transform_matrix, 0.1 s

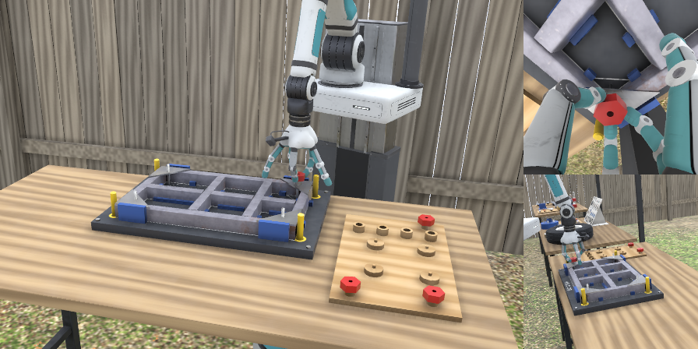R 380 53 74, -1 0 -100, -95 -30 0, 32, tips 0 -24 146, 88 -29 146, 14 19 146, -15 21 146, -97 -31 142. Base. Camera 1562 786 597, -76 -55 -35, -59 80 2
matrix: 0.297 -0.955 -0.006 0.380 -0.955 -0.297 0.004 0.053 -0.005 0.005 -1.000 0.074; gripper: 0.032; thumb: 0.000 -0.024 0.146; index: 0.088 -0.029 0.146; middle: 0.014 0.019 0.146; ring: -0.015 0.021 0.146; little: -0.097 -0.031 0.142
base: 0.000 0.000 0.000

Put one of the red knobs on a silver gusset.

matrix: 0.322 -0.947 0.001 0.378 -0.947 -0.322 0.000 0.053 0.000 -0.001 -1.000 0.073; gripper: 0.019; thumb: 0.000 -0.023 0.146; index: 0.089 -0.029 0.145; middle: 0.014 0.018 0.146; ring: -0.014 0.021 0.146; little: -0.095 -0.031 0.143
